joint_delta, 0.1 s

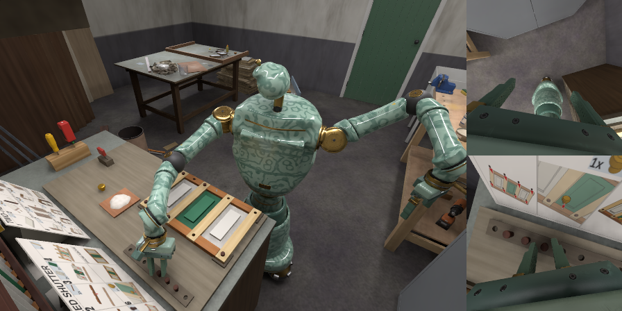R joints 82 25 -62 56 89 -93 38, 704 -233 55, 33 9 -94, 26 -96 0, 28. L joints 41 131 -39 113 149 -91 67, 283 538 217, 0 0 -100, 70 -71 0, 110. Torso joints 284. Base. Camera 978 119 827, -75 -26 -61, -34 94 1

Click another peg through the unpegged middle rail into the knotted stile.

R500501500502501498502478 B500500500
